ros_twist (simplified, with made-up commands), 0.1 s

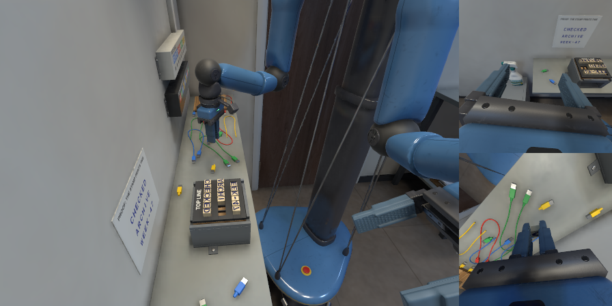R 400 -131 123, 1 -1 -100, 77 64 0, 17. L 402 455 292, 84 -33 -42, -43 -89 -16, 94. Base. Camera 620 515 552, -32 -74 -59, -91 42 -3

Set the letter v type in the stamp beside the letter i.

right_twist: {linear: {x: 0.006, y: 0.230, z: 0.024}, angular: {x: 0.05, y: -0.07, z: -0.96}}
right_gripper: {position: 0.013}
left_twist: {linear: {x: 0.000, y: 0.000, z: 0.000}, angular: {x: 0.00, y: 0.00, z: 0.00}}
left_gripper: {position: 0.094}
cmd_vel: {linear: {x: 0.000, y: 0.000}, angular: {z: 0.00}}
